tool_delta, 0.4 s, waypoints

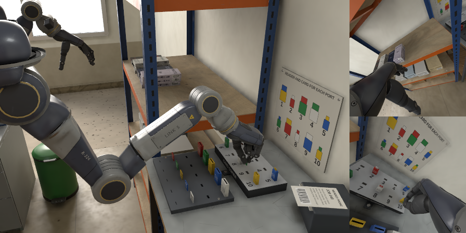R 195 491 711, 8 100 1, 99 -8 15, 0, tips 15 42 124, 16 53 125, 7 45 62, -10 42 56, -22 42 51. L -376 324 1111, 0 100 0, -85 0 -52, 96, tips 15 12 123, 21 -106 124, 4 -106 125, -13 -107 122, -28 -104 102. Base. Camera 583, -1 44 90, 100 2 0

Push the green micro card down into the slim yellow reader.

R485528517499500501500t501511496i502489496m500500500r500500500l500500500 L500500500500500500500 B500500500
